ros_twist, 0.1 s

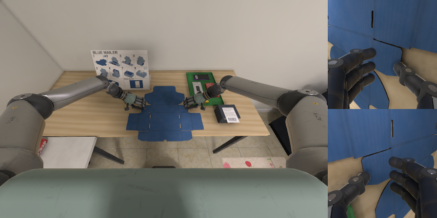R 591 -173 37, -1 65 -76, -2 76 65, 29, tips 0 -28 147, 23 19 147, 0 19 147, -23 19 147. L 589 159 37, 0 -65 -76, 0 76 -65, 28, tips 0 27 147, 23 -18 146, 0 -18 146, -23 -18 146. Base. Head 0 56. Camera 128 0 696, 56 0 -83, 0 -100 0

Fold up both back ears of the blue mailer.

right_twist: {linear: {x: -0.002, y: 0.032, z: 0.056}, angular: {x: -0.40, y: 0.01, z: -0.08}}
right_gripper: {position: 0.015}
right_thumb: {thumb_x: 0.000, thumb_y: 0.020, thumb_z: -0.001}
right_index: {index_x: 0.000, index_y: 0.000, index_z: 0.000}
right_middle: {middle_x: 0.000, middle_y: 0.000, middle_z: 0.000}
right_ring: {ring_x: 0.000, ring_y: 0.000, ring_z: 0.000}
left_twist: {linear: {x: -0.010, y: -0.029, z: 0.060}, angular: {x: 0.37, y: 0.02, z: -0.08}}
left_gripper: {position: 0.013}
left_thumb: {thumb_x: 0.000, thumb_y: -0.016, thumb_z: -0.008}
left_index: {index_x: 0.000, index_y: 0.000, index_z: 0.000}
left_middle: {middle_x: 0.000, middle_y: 0.000, middle_z: 0.000}
left_ring: {ring_x: 0.000, ring_y: 0.000, ring_z: 0.000}
cmd_vel: {linear: {x: 0.000, y: 0.000}, angular: {z: 0.00}}
head: {pan: 0.00, tilt: 0.00}
